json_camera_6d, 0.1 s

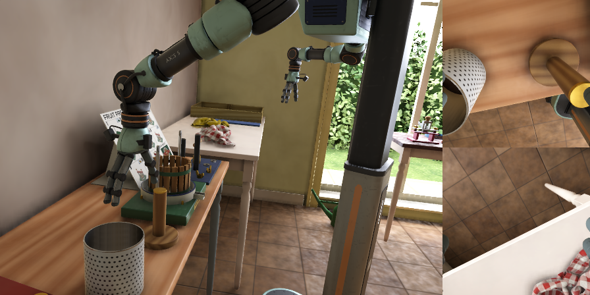R 372 -258 1749, -7 97 25, -58 16 -80, 126, tips 0 -75 146, 12 74 147, -12 74 147. L -202 94 760, -7 96 26, 43 -20 88, 126, tips 0 75 145, 12 -74 146, -12 -75 145. Base. Camera 1228, 7 -97 -25
{"right": {"position": [0.372, -0.258, 1.749], "rotation": [0.814, 0.201, -0.546, -0.577, 0.161, -0.801], "gripper": 0.126, "thumb": [0.000, -0.075, 0.146], "index": [0.012, 0.074, 0.147], "middle": [-0.012, 0.074, 0.147]}, "left": {"position": [-0.202, 0.094, 0.760], "rotation": [-0.901, -0.176, 0.397, 0.428, -0.204, 0.880], "gripper": 0.126, "thumb": [0.000, 0.075, 0.145], "index": [0.012, -0.074, 0.146], "middle": [-0.012, -0.075, 0.145]}, "base": [0.000, 0.000, 0.000]}

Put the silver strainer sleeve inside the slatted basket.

{"right": {"position": [0.372, -0.258, 1.748], "rotation": [0.813, 0.202, -0.545, -0.577, 0.161, -0.801], "gripper": 0.126, "thumb": [0.000, -0.075, 0.146], "index": [0.012, 0.074, 0.147], "middle": [-0.012, 0.074, 0.147]}, "left": {"position": [-0.211, 0.109, 0.714], "rotation": [-0.904, -0.174, 0.390, 0.421, -0.206, 0.884], "gripper": 0.126, "thumb": [0.000, 0.075, 0.146], "index": [0.012, -0.074, 0.147], "middle": [-0.012, -0.075, 0.146]}, "base": [0.000, 0.000, 0.000]}
